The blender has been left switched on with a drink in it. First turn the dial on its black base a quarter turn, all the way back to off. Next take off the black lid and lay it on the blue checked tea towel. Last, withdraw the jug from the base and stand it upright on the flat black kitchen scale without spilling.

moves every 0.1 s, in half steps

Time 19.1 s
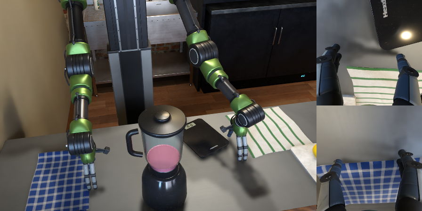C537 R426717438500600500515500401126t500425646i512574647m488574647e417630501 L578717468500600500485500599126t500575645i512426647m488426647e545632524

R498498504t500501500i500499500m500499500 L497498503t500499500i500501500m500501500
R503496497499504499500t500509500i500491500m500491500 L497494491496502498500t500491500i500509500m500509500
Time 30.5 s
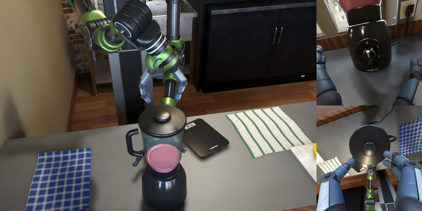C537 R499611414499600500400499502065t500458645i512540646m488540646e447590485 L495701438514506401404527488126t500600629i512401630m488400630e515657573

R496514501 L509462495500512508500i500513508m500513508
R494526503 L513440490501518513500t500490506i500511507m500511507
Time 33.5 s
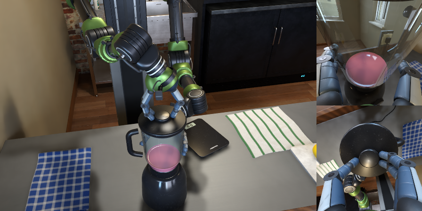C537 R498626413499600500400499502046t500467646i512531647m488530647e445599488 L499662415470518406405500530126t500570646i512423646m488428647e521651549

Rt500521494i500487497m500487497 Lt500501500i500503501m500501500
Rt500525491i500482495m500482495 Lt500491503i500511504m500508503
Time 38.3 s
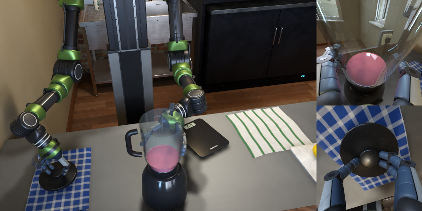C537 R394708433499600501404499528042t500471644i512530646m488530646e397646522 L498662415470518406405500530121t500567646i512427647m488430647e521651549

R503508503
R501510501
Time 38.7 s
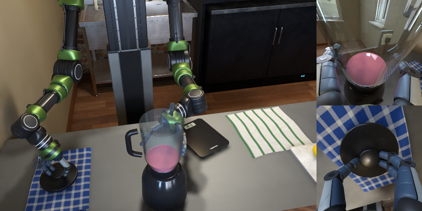C537 R394710433499600501404499528042t500471644i512530646m488530646e397646522 L498662415470518406405500530121t500567646i512427647m488430647e521651549

R500512503
R500512503t500522494i500479494
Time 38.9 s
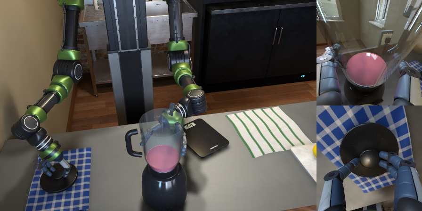C537 R394711433499600501404499528042t500471644i512530646m488530646e397645521 L498662415470518406405500530121t500567646i512427647m488430647e521651549

R501498501
R501496504
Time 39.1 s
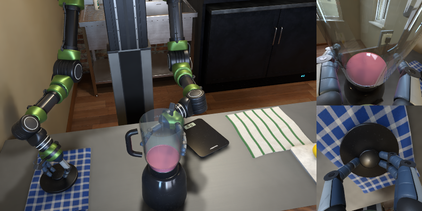C537 R394712432499600500404499528042t500470645i512530646m488529646e397645521 L498662415470518406405500530121t500567646i512427647m488430647e521651548

hold
hold
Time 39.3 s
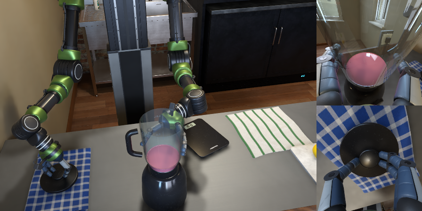C537 R394711433499600501404499528043t500470645i512530646m488529646e397646521 L498662415470518406405500530121t500567646i512427647m488430647e521651549

Li500517505m500525505
hold
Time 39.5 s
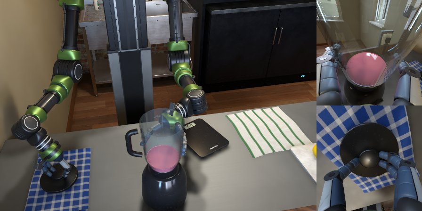C537 R394711433499600501404499528043t500470645i512530646m488529646e397646522 L498662415470518406405500530121t500567646i512427647m488430647e521651549

Rt500521494i500481495m500482495
Rt500510498i500491498m500491498
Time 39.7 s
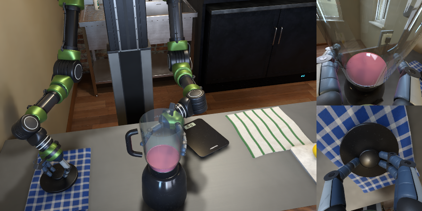C537 R394711433499600501404499528043t500470645i512530646m488529646e397646522 L498662415470518406405500530121t500567646i512427647m488430647e521651549

Rt500499500i500500501m500500501
Rt500499500i500502500m500502500
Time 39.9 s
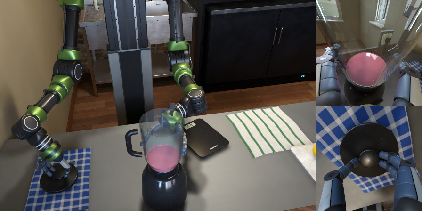C537 R394711433499600501404499528044t500469645i512530646m488529646e397646522 L498662415470518406405500530121t500567646i512427647m488430647e521651549

Rt500498500i500503500m500503500
Rt500497500i500504500m500504500
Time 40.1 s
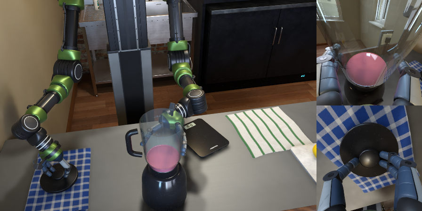C537 R394711433499600501404499528047t500467645i512532647m488531647e397646522 L498662415470518406405500530121t500567646i512427647m488430647e521651549

Rt500491500i500509500m500509500
Rt500488500i500510500m500511500
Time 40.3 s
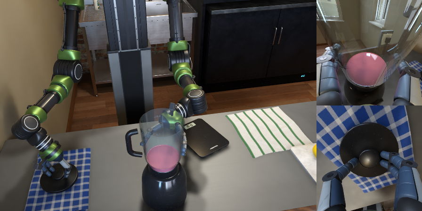C537 R394711433499600501404499528051t500466645i512534647m488533647e397646522 L498662415470518406405500530121t500567646i512427647m488430647e521651549

R501498501t500492500
hold
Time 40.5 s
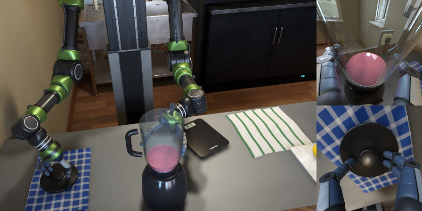C537 R394711433499600501404499528067t500457645i512541647m488541647e397646522 L498662415470518406405500530121t500567646i512427647m488430647e521651549

hold
R501488501
